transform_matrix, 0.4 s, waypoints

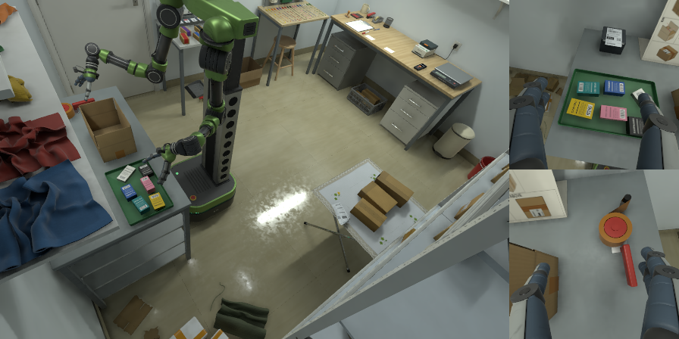R 568 -411 192, 58 0 -82, 0 -100 0, 126, tips 0 -75 145, 12 74 146, -12 74 147. L 466 336 223, 76 7 -64, 9 -100 0, 126, tips 0 75 146, 12 -74 147, -12 -74 147. Base. Camera 698 1181 1333, -47 -43 -77, -80 58 16
right matrix: 0.817 0.001 0.577 0.568 0.001 -1.000 0.001 -0.411 0.577 0.000 -0.817 0.192; gripper: 0.126; thumb: 0.000 -0.075 0.145; index: 0.012 0.074 0.146; middle: -0.012 0.074 0.147
left matrix: 0.639 0.093 0.764 0.466 0.059 -0.996 0.071 0.336 0.767 0.000 -0.642 0.223; gripper: 0.126; thumb: 0.000 0.075 0.146; index: 0.012 -0.074 0.147; middle: -0.012 -0.074 0.147
base: 0.000 0.000 0.000

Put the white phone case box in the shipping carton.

right matrix: 0.818 0.002 0.576 0.572 0.002 -1.000 0.000 -0.409 0.576 0.002 -0.818 0.191; thumb: 0.000 -0.076 0.145; index: 0.012 0.073 0.147; middle: -0.012 0.073 0.147
left matrix: 0.641 0.093 0.762 0.469 0.061 -0.996 0.070 0.339 0.765 0.002 -0.644 0.220; thumb: 0.000 0.075 0.145; index: 0.012 -0.073 0.147; middle: -0.012 -0.074 0.146
